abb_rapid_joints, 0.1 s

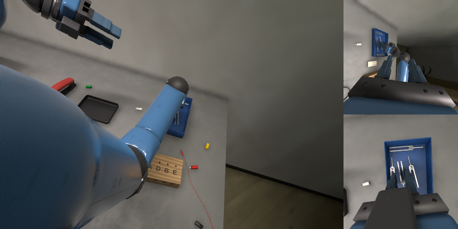R joints 23 13 75 8 -62 -17, 578 -397 72, 45 -6 -89, -13 -99 0, 24. L joints -27 23 100 43 -80 -154, 532 -180 377, 17 -84 -51, -27 -53 80, 44. Torso joints 802. Base. Camera 80 -301 634, 62 -14 -78, -1 -99 17
T_ROB_R: MoveAbsJ [22.8,12.6,75.4,7.6,-62.0,-17.2], vmax, fine, tool0;
T_ROB_R: g_MoveTo 24.3;
T_ROB_L: MoveAbsJ [-26.6,23.1,100.3,43.4,-80.4,-153.5], vmax, fine, tool0;
T_ROB_L: g_MoveTo 44.5;
Set_torso [801.6];
Set_base [0.0,0.0,0.0];

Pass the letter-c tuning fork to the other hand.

T_ROB_R: MoveAbsJ [22.0,18.1,64.6,7.7,-56.6,-17.3], vmax, fine, tool0;
Set_base [0.1,-0.1,0.0];
